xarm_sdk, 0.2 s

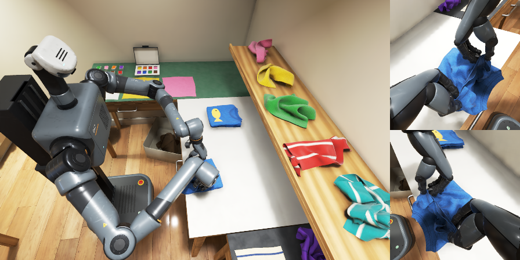R 527 -208 861, -47 -3 -88, 78 45 -43, 11, tips 17 31 123, 25 60 124, 6 57 125, -13 56 121. L 517 -78 853, -47 -3 -88, -83 35 43, 2, tips 17 -36 124, 24 -56 125, 6 -53 125, -13 -57 121. Base. Camera 418 -573 1721, 13 63 -77, 99 -14 5
right.set_servo_cartesian([527.4, -208.0, 861.3, -154.2, -11.0, 114.8])
right.set_gripper_position(95)
right.move_thumb(16.9, 31.2, 123.2)
right.move_index(24.7, 59.8, 124.4)
right.move_middle(5.6, 57.1, 124.6)
right.move_ring(-13.4, 56.2, 121.2)
left.set_servo_cartesian([517.3, -78.2, 853.5, 153.9, -10.9, -107.7])
left.set_gripper_position(20)
left.move_thumb(17.0, -35.7, 123.8)
left.move_index(24.3, -55.9, 125.1)
left.move_middle(5.6, -53.2, 124.8)
left.move_ring(-13.4, -56.6, 121.2)
base.move(0.0, 0.0, 0.0)

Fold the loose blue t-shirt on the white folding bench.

right.set_servo_cartesian([524.6, -207.9, 860.2, -154.3, -11.2, 114.6])
right.set_gripper_position(36)
right.move_thumb(16.9, 34.7, 123.2)
right.move_index(24.7, 55.8, 124.4)
right.move_middle(5.6, 52.1, 124.6)
right.move_ring(-13.4, 50.7, 121.2)
left.set_servo_cartesian([514.8, -77.5, 852.2, 153.9, -10.9, -107.7])
left.set_gripper_position(0)
left.move_thumb(17.0, -41.1, 123.8)
left.move_index(23.3, -49.5, 124.6)
left.move_middle(5.6, -47.8, 124.9)
left.move_ring(-12.9, -50.6, 121.2)
